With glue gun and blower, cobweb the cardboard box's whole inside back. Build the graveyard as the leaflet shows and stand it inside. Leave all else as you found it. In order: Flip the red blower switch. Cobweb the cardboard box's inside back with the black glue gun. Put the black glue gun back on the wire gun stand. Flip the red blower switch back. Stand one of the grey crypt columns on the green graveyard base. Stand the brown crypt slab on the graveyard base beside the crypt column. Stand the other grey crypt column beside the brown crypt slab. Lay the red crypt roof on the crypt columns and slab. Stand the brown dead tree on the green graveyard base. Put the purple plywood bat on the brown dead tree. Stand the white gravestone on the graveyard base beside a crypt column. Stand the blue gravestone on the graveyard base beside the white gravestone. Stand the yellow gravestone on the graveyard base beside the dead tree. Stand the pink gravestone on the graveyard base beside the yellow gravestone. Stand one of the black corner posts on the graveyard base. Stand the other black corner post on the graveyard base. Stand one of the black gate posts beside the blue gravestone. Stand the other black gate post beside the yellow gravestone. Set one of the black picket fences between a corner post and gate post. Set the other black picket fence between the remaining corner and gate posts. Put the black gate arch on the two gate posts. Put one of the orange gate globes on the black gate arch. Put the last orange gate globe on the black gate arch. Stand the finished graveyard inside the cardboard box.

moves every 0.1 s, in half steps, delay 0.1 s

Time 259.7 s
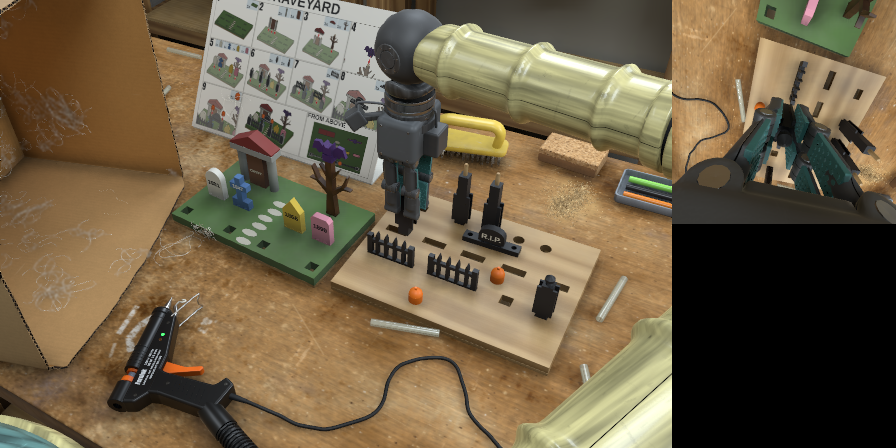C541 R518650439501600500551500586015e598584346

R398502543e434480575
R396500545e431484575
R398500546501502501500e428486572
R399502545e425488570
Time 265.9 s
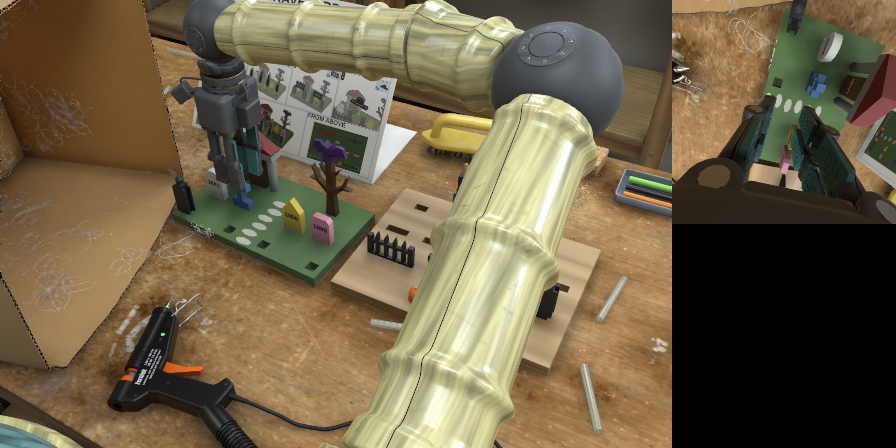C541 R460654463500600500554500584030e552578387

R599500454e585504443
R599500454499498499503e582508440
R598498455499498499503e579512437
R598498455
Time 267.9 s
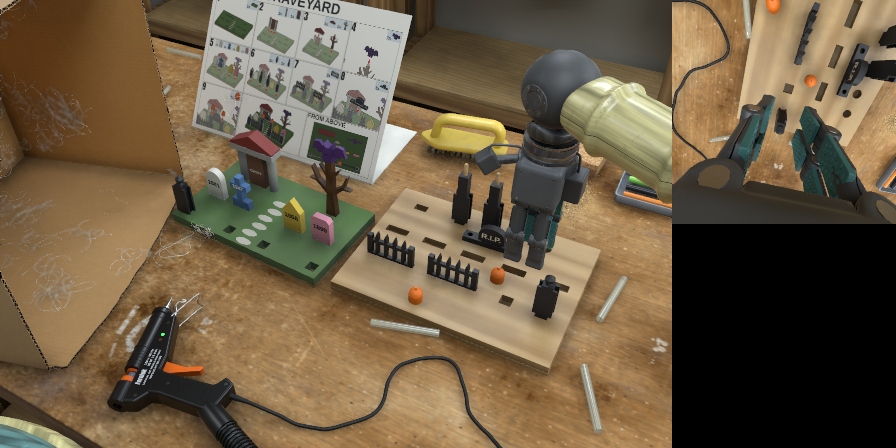C541 R562654418500600500550500587033e617601311

R524512487
R514516491
R506514497
R500510500
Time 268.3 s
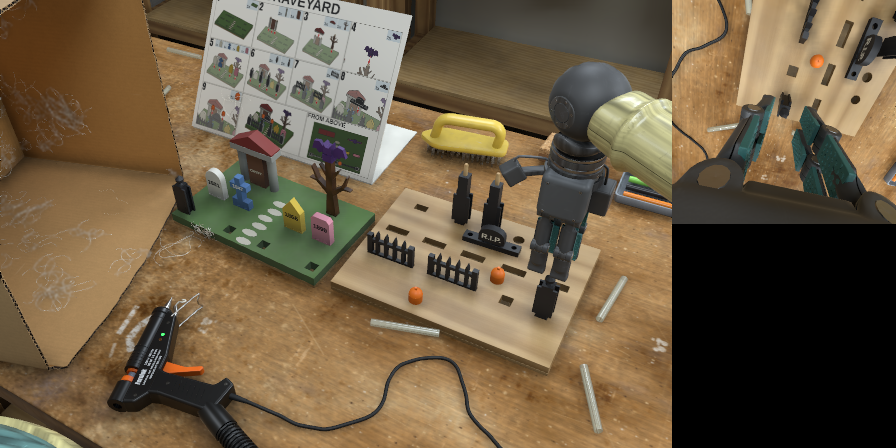C541 R568657415500600500550500586033e619604306

R497506500
hold
hold
R500500500
R500504500
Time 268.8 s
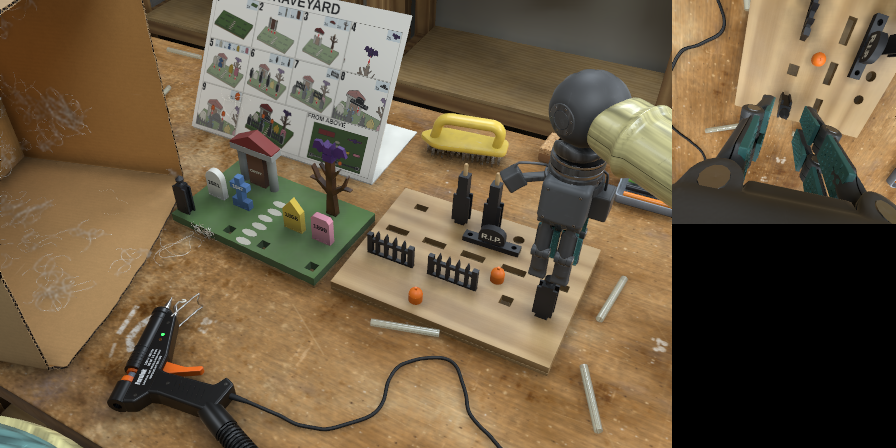C541 R569659415500600500550500586033e619604306

R500510500500498500500
R499520501
R499530501
R499536499
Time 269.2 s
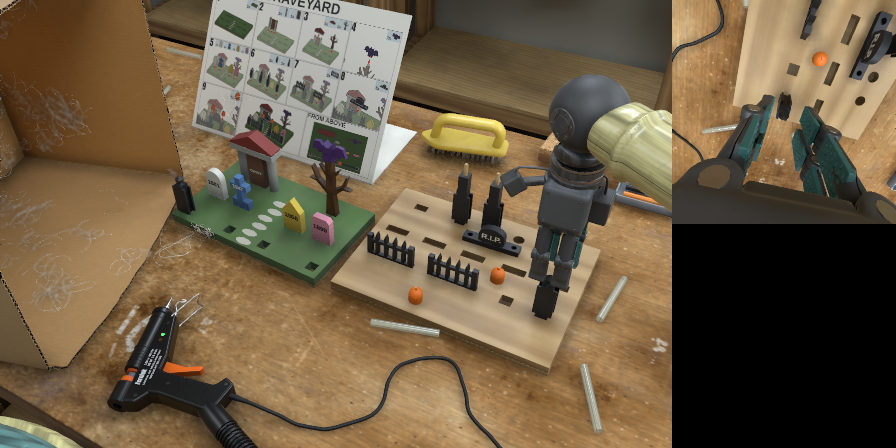C541 R569661415500600500549500587033e619605306

R499538499
R499538499
R497536500
R497526500
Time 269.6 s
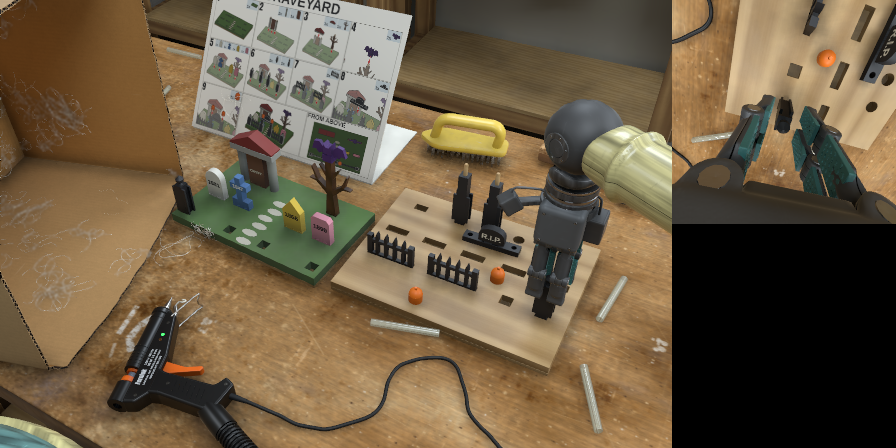C541 R569669415500600500549500587033e619606306

R499516499
hold
hold
R499498501500500500475
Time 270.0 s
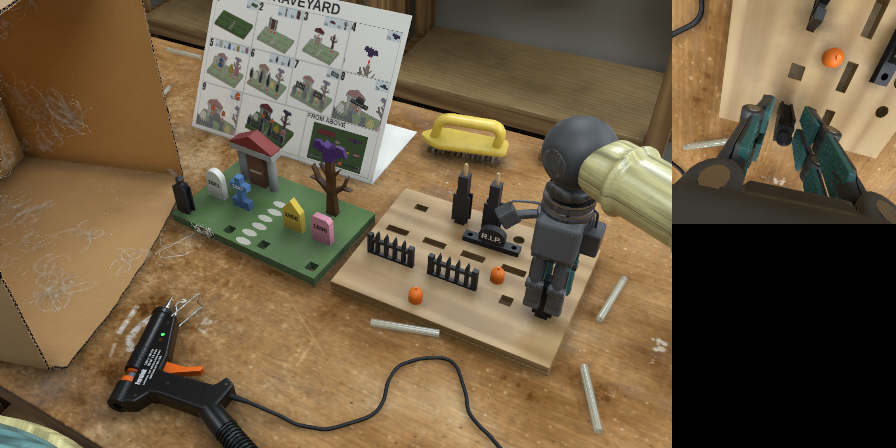C541 R569673415500600500549500587033e620607306

hold
hold
hold
hold
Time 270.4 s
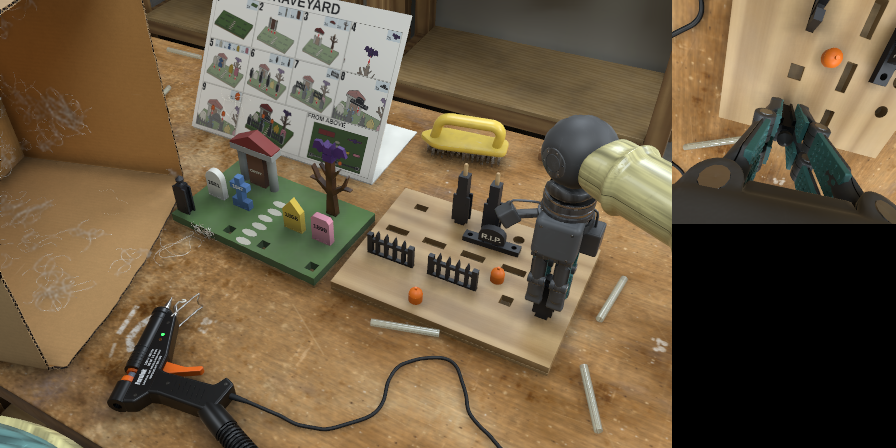C541 R569673415500600500549500587015e620607307

hold
R499490499
R499476499
R497454500e501498496
R496438502
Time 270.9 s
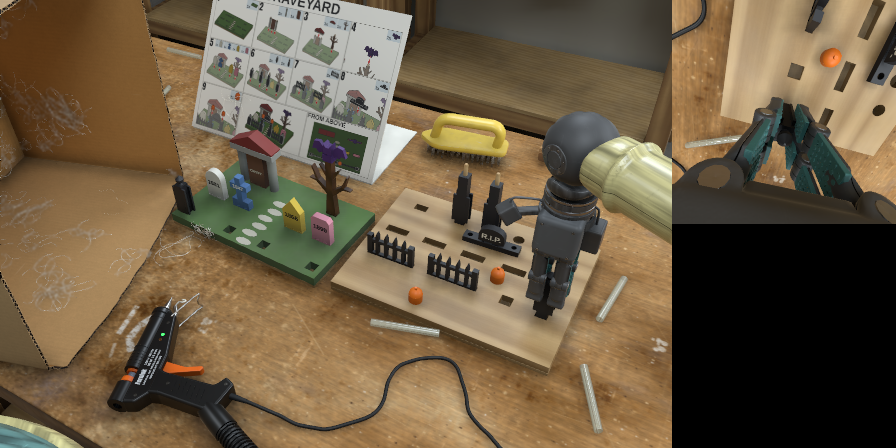C541 R569671415500600500549500587015e620606306

R487432505
R472436509
R447454515500502500500
R423474523
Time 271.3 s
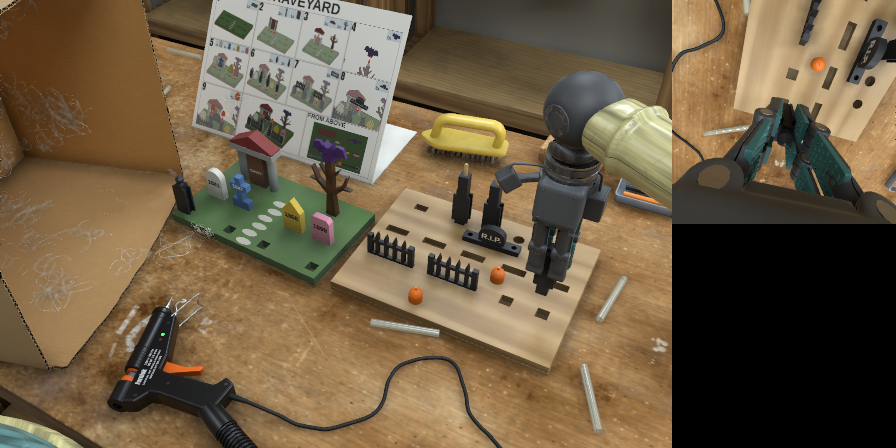C541 R565657417500600500550500587015e618601310

R406490529500502500500e476466566
R396500533500502500500e471466574
R393504533500504500500e465468580
R390504534
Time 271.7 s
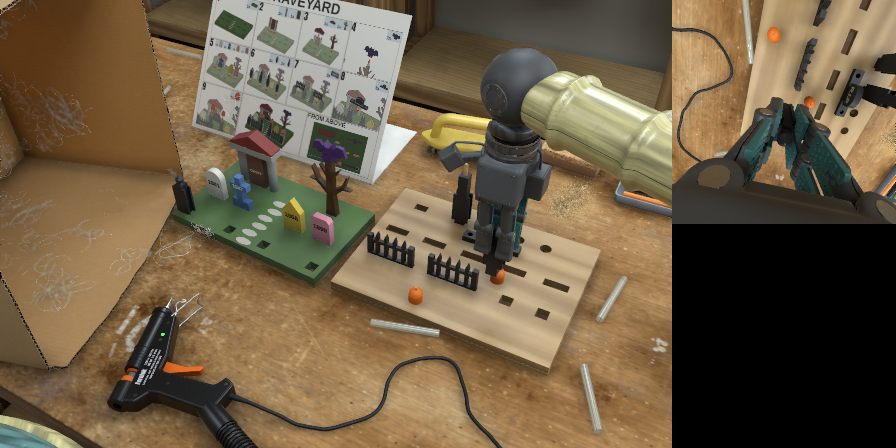C541 R544655423501600500551500586015e611593326

R392502532500502503500
R392504532500502503500
R393504533501504501500e448474580
R393504533e445478580
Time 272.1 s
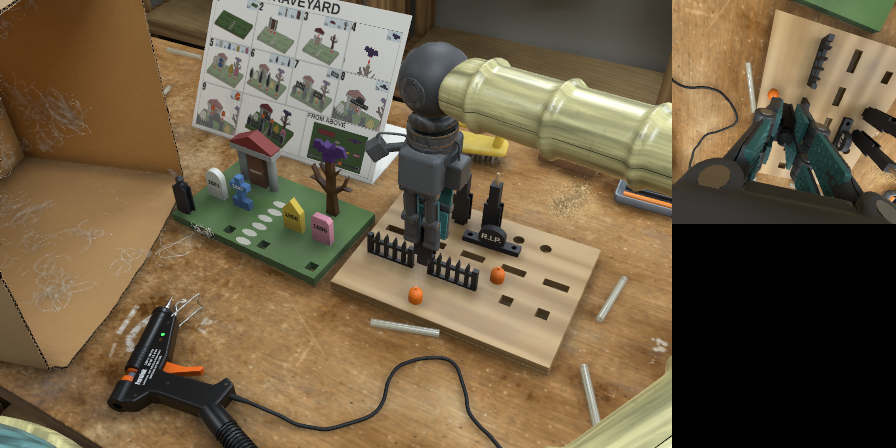C541 R521656430500600500553500585015e600586344

R397504532e444480576
R406502529501502501500e444478568
R417502526e450486558
R427502521e453490552
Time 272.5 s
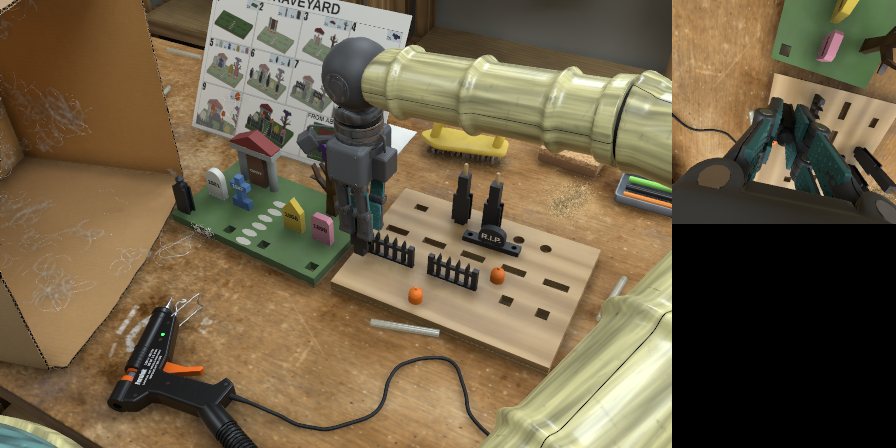C541 R502657435500600500554500584015e591582356

R438504518e459492543
R448506517e467496535
R462514511
R476524508
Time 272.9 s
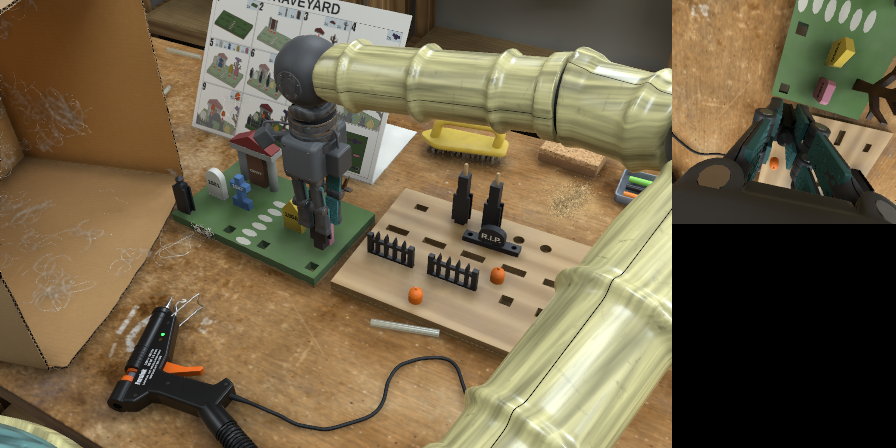C541 R488658440500600500555500584015e581580366

R489534503
R493538502
R497530500500500500500
R500520500
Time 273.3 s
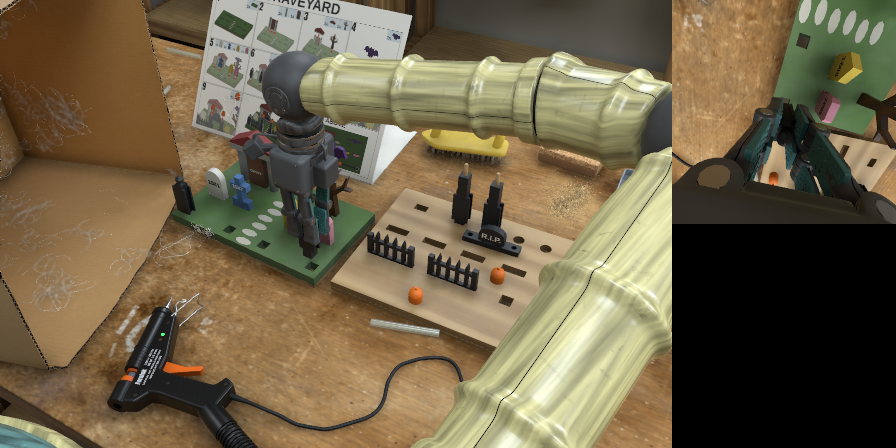C541 R485664441500600500555500584015e579582369

hold
R499502499
hold
hold
R500500500
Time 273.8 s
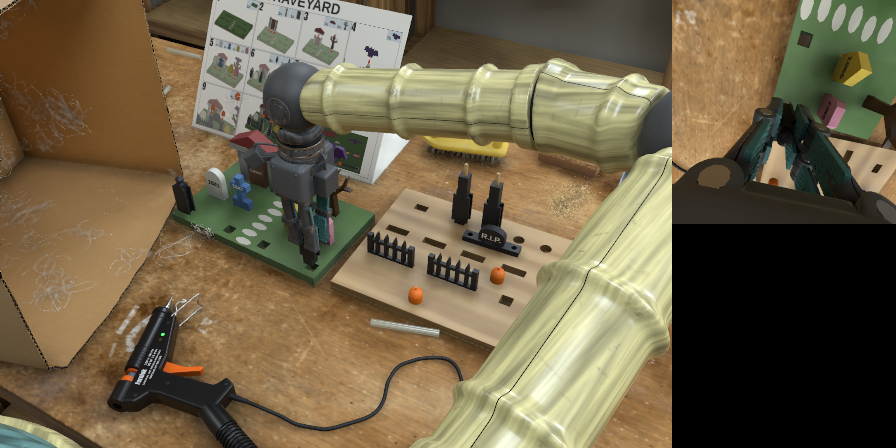C541 R485667441500600500555500584015e579583370

R500504500
R500508500e503512503
R500512500
R500512500
R500510500
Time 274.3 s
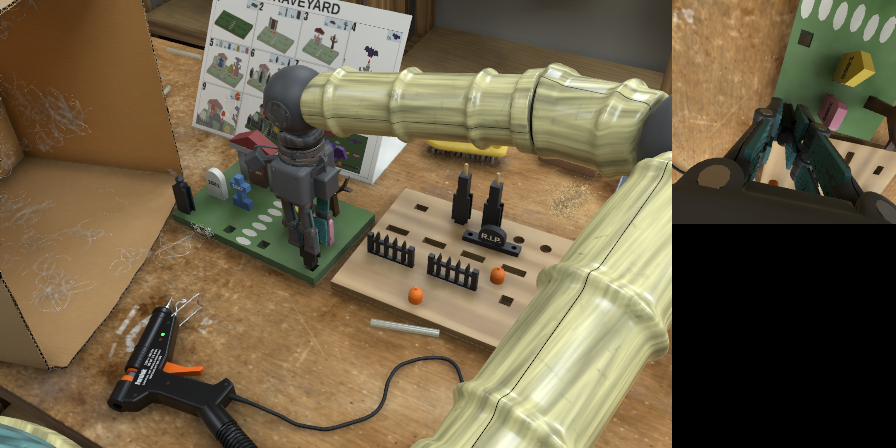C541 R485669441500600500555500584015e579584370

R500510500
R500512500
R500512500
R497510500
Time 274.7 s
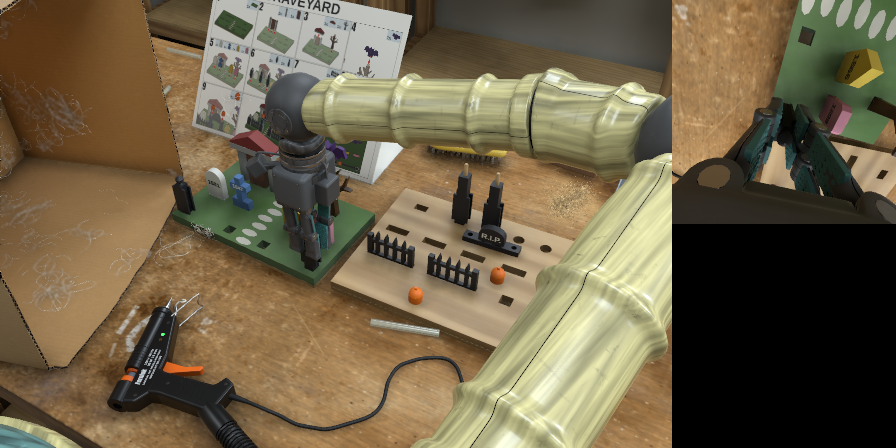C541 R485671441500600500555500584015e579585371

R497510500
R500508500
R500504500
hold
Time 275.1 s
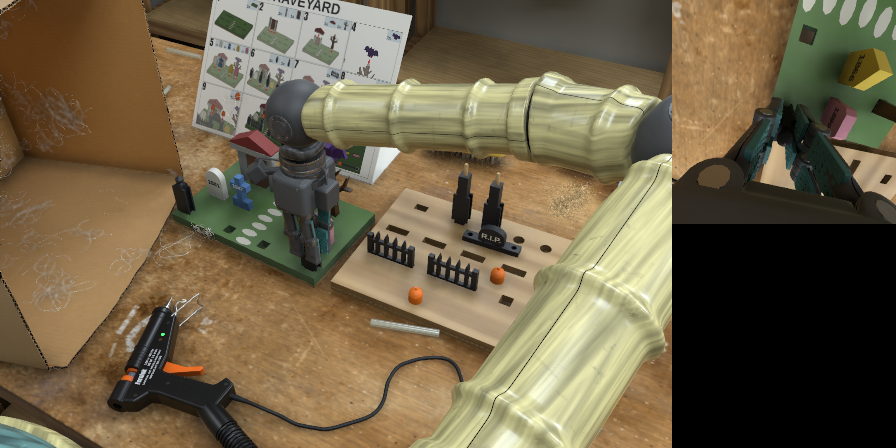C541 R485673441500600500555500584015e579586371

hold
R499502499500500500515
hold
hold
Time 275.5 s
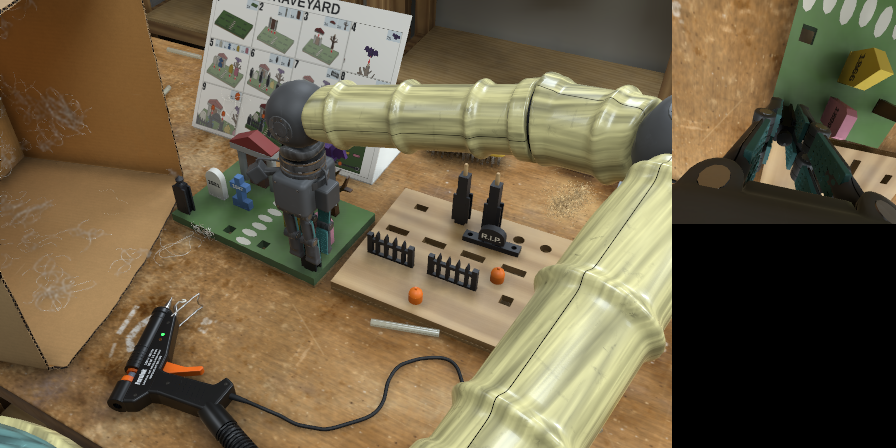C541 R485674441500600500555500584030e579586371

hold
hold
hold
R500494500
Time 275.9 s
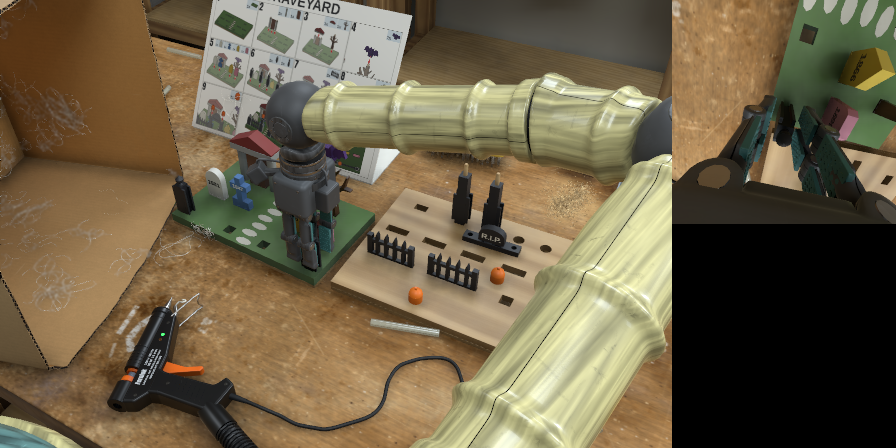C541 R485674441500600500555500584030e579586371

R500486500
R500470500e501494496
R499454501
R503440503
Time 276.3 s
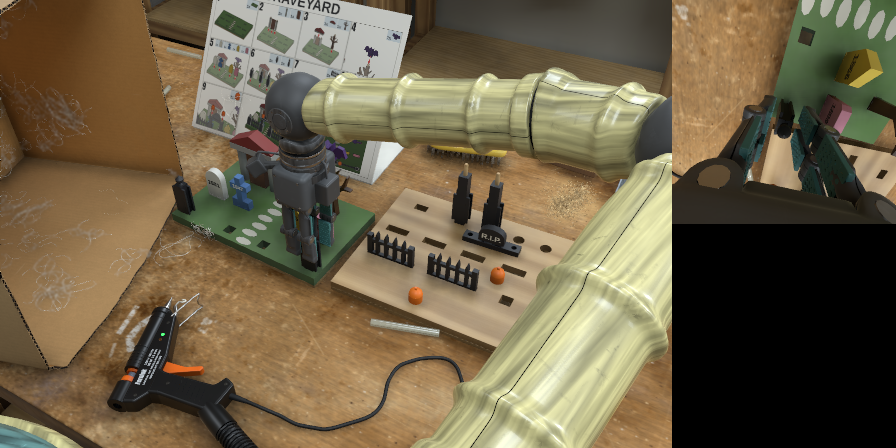C541 R485668441500600500555500584030e579584370

R509434503e505476483
R523438508e509484481
R543448519500498500500e516490477
R564462528e524500475
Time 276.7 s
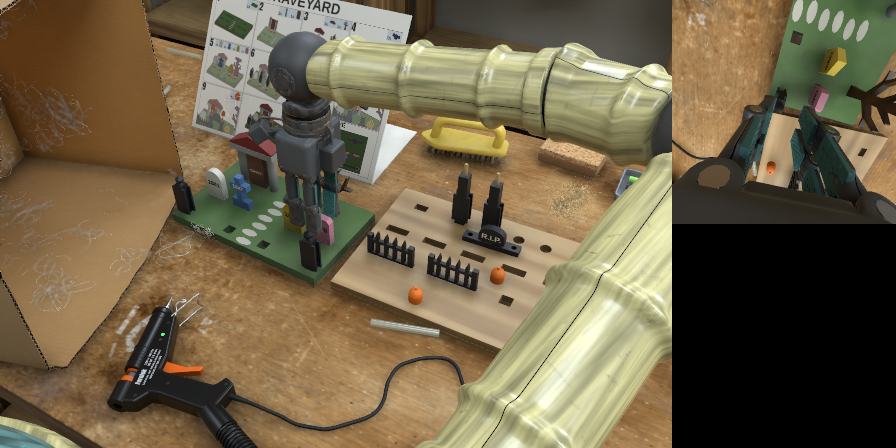C541 R489656442500600501554500584030e580580367

R581476534499498499500e528506474
R591484538499498499500e528510474
R593486539500498500500e526512475
R593486539501498499503e524512478
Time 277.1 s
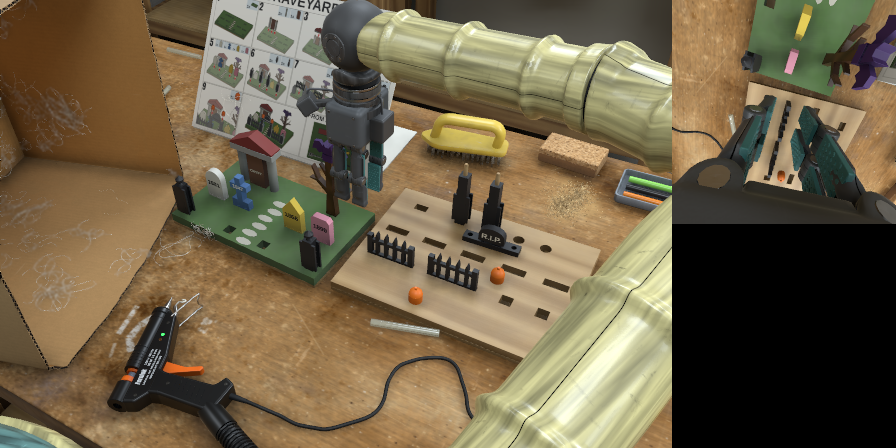C541 R507651450500600500553500585030e586581361

R593484539501496499500e521512481
R593484539e517512485
R591486540
R587488539501498499500
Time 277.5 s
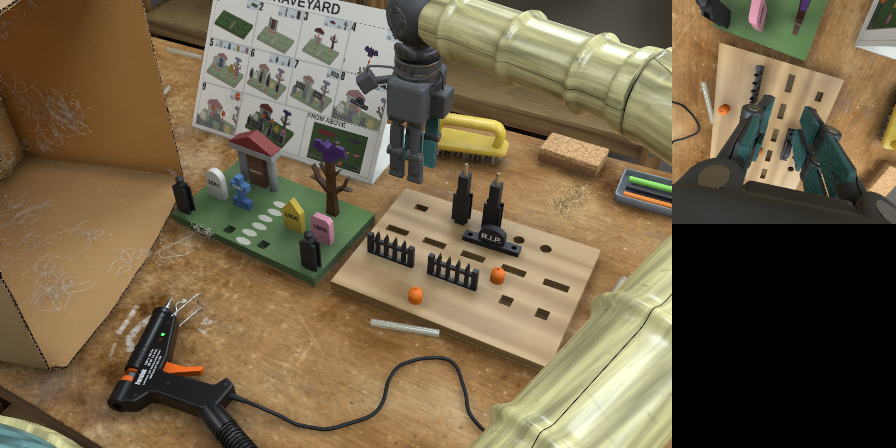C541 R527648459499600500551500586033e591584357

R583492535
R567500528501498499500e507514498
R547506520
R529512514
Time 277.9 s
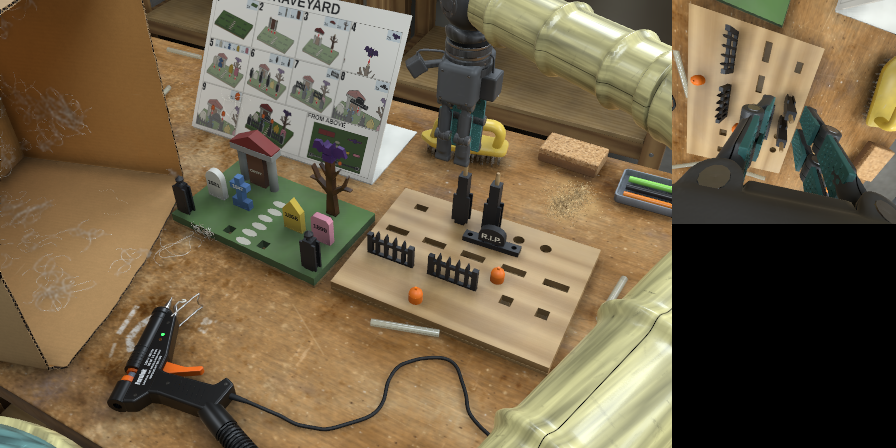C541 R543647466499600500550500587033e592586356

R511512505
R500508500
hold
hold
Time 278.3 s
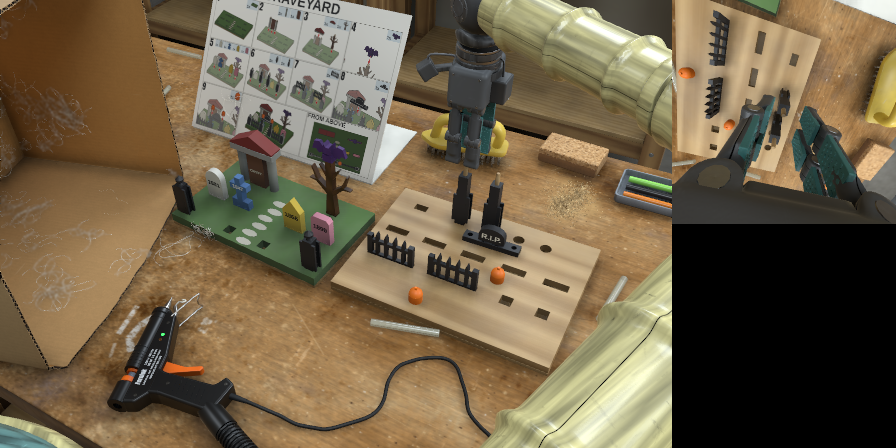C541 R546649467500600500550500587033e593587356

hold
R499506499
R500516500
R500530500499498499500
R499540501
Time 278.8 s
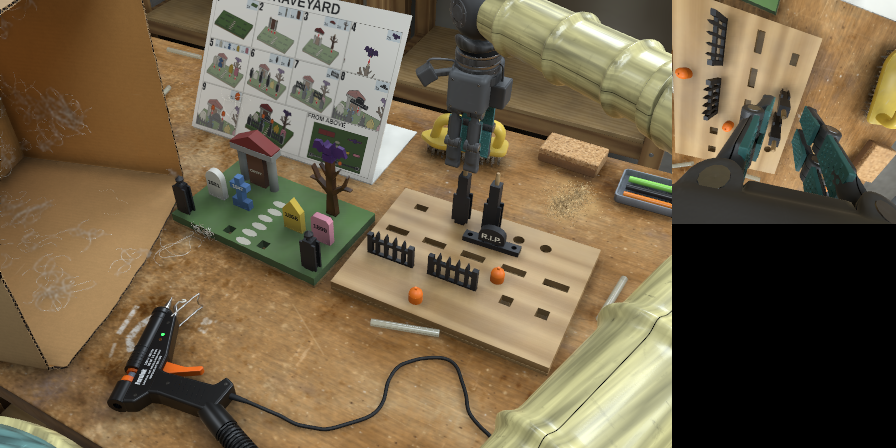C541 R546653467500600500550500587033e593588356

R497546500500500500500e504522504
R499548499
R500548497
R499544499
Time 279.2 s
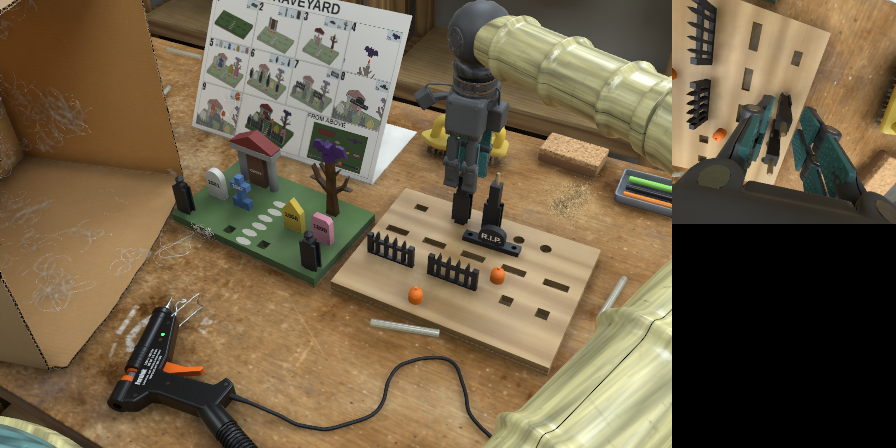C541 R546663467500600500550500587033e594592357

R497534500
R497522500
hold
R499502499
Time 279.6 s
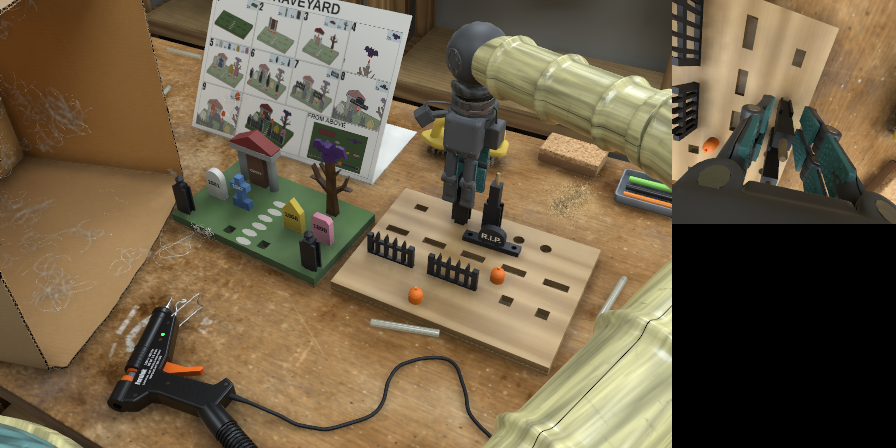C541 R546669467500600500550500587033e594594358

R500498500500500500475
hold
hold
hold
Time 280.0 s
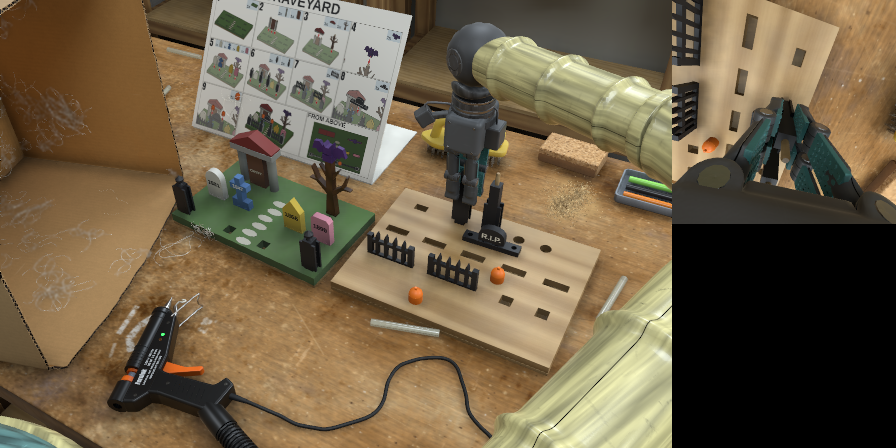C541 R546668467500600500550500587015e594594358

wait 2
R499488499
R499476499e503500497
R497454500
R499438501
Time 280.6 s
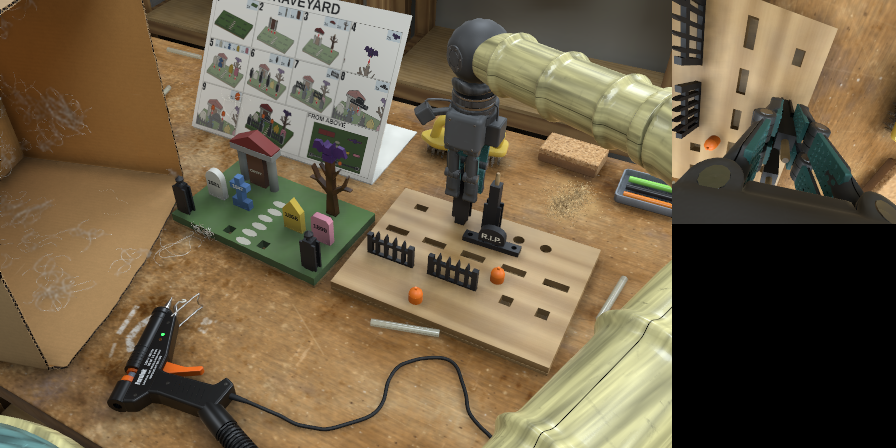C541 R546665467500600500550500587015e594593357

R497422500
R499414499e494472494
R500408500e493472496
R497410500e490468496
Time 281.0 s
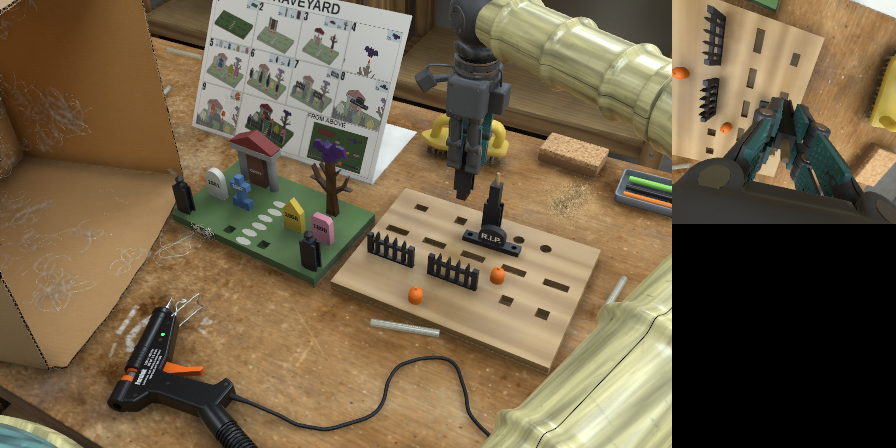C541 R546651467500600500550500587015e593588356

R486418500e486468500
R473428499
R452446498
R428462497500502500500
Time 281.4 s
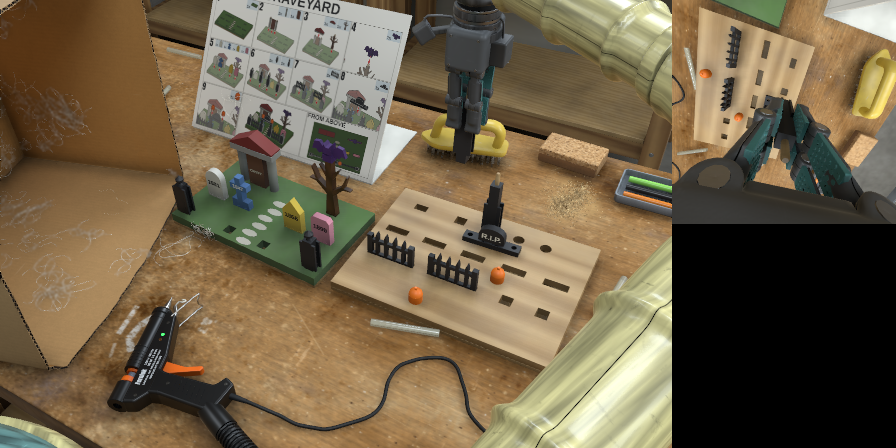C541 R542631467500600500550500587015e589579357

R405478498e468480528
R394486498500502500500e464484532
R390492497500502500500e458482535
R390490497500502500500e456480535
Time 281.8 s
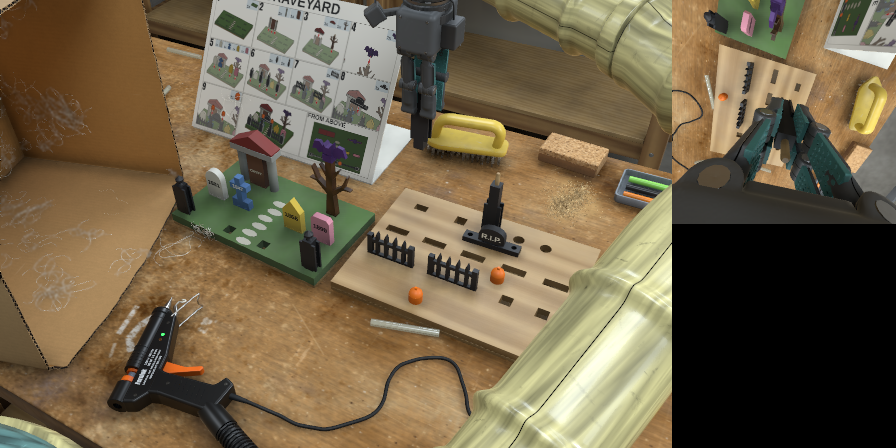C541 R522627466501600500551500586015e581575363

R390490497499502501500e454482536
R388490495499502501500e451482536
R388492495500502500500e447480535
R390490497501502501500e444480535
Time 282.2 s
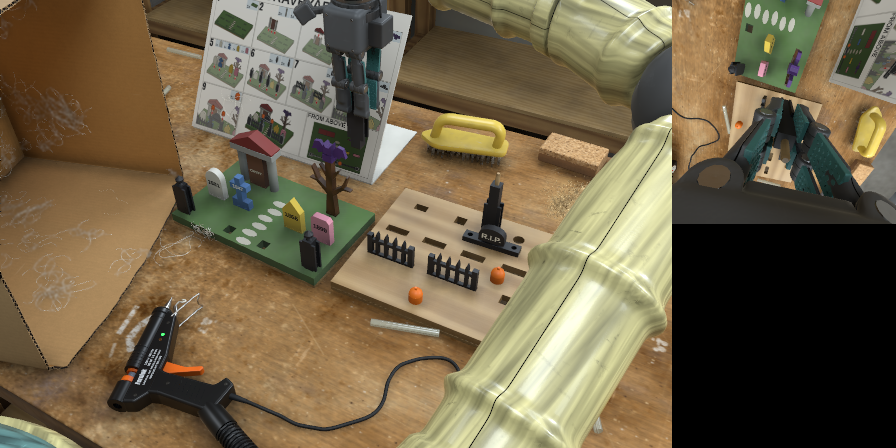C541 R501625465501600499552500585015e573571369

R390488497501502501500e441480535
R392490497500502500500e439482535
R398492497500502500500e438484532
R404492496499502501500e441486530
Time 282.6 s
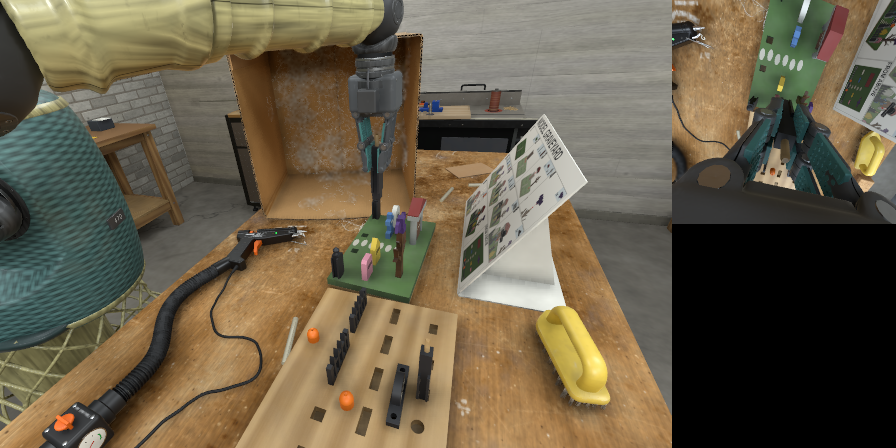C531 R510551397500600499592499460015e436495303

R485492582e517488555
R488494573e515490552
R489496561e512494541
R491500550e510498533
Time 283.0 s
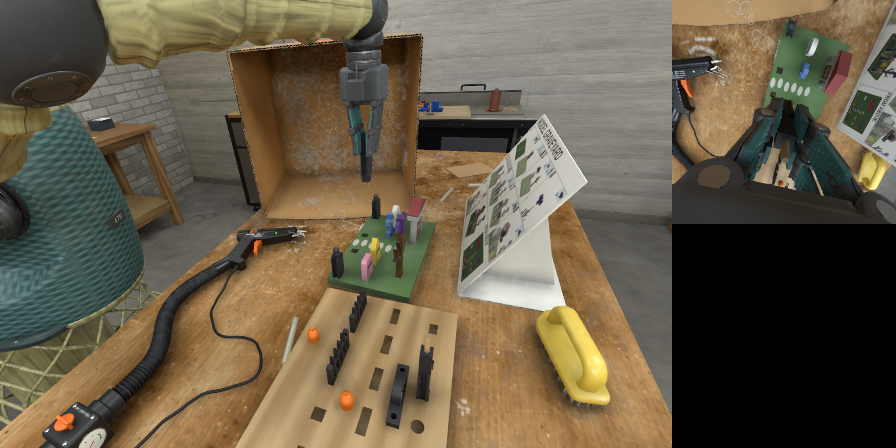C531 R506550417499600499591500459015e440492318

R492510536
R495524524
R497538512
R498550504e509520495
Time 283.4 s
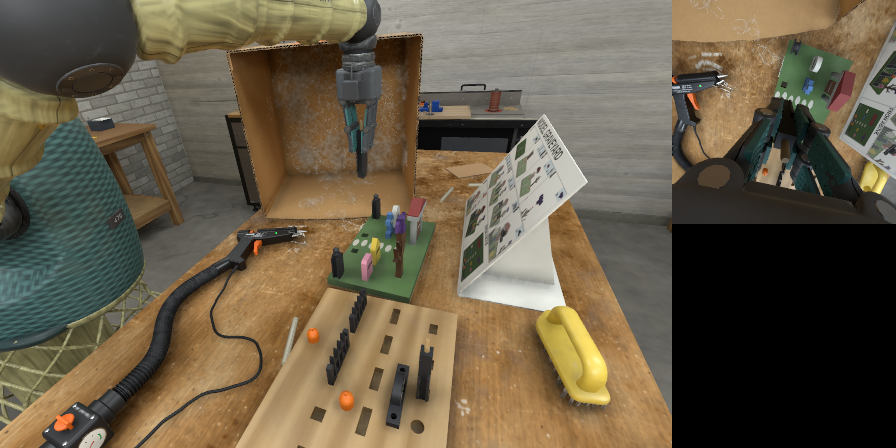C531 R505553424499600499591500459015e442493322

R498556501e510526493
R500556500e510524493
R500556500e509522495
R498556501e509522495
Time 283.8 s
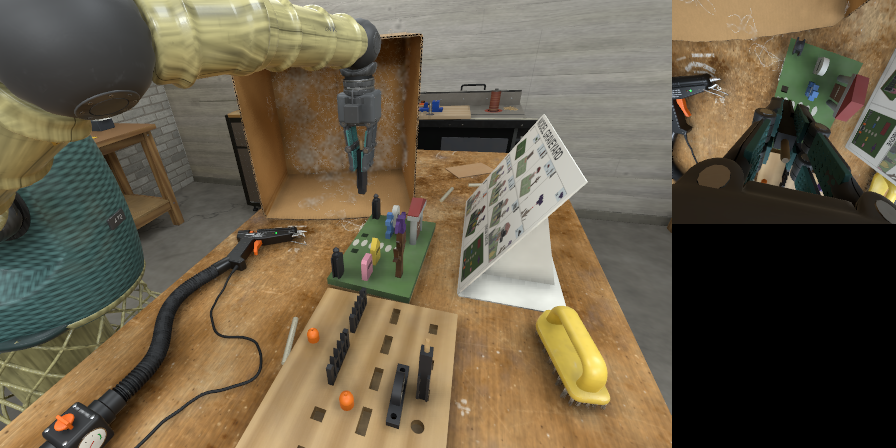C531 R505564424499600500591500459015e444497321

R498558501e510526497
R500558500e510524497
R500558500e510524497
R498556501e509524498
